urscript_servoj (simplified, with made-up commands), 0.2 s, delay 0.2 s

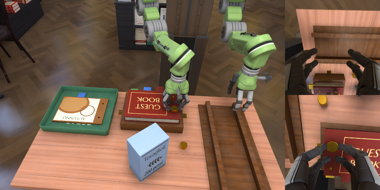R joints -21 -24 80 50 131 133 -126, 451 -52 937, 1 0 -100, 14 -99 0, 26, tips 18 -21 147, 18 21 146, -18 13 144, -18 -12 144. L joints 1 -33 85 63 65 -154 -114, 435 204 984, 0 -1 -100, 100 4 0, 79, tips 18 48 146, 18 -48 146, -18 -48 147, -18 48 146. Torso joints 772. Base. Camera 1095 -113 1609, -71 -9 -69, -12 99 0
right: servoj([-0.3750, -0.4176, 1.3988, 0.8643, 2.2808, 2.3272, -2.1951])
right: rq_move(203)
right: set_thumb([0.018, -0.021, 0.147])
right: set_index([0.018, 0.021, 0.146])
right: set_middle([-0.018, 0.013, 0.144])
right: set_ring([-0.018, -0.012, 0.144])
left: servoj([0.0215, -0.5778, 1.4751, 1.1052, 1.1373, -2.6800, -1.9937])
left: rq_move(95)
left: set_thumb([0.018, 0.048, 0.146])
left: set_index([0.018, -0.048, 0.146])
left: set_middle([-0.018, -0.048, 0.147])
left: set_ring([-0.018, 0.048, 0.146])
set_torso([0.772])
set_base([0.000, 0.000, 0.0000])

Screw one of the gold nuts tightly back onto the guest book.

right: servoj([-0.4014, -0.3044, 1.2217, 0.9818, 2.2093, 2.4333, -1.3515])
right: rq_move(233)
right: set_thumb([0.018, -0.014, 0.145])
right: set_index([0.018, 0.013, 0.144])
left: servoj([0.0213, -0.5774, 1.4755, 1.1043, 1.1375, -2.6802, -1.9933])
left: rq_move(94)
left: set_ring([-0.018, 0.049, 0.146])
set_base([0.000, 0.000, 0.0001])
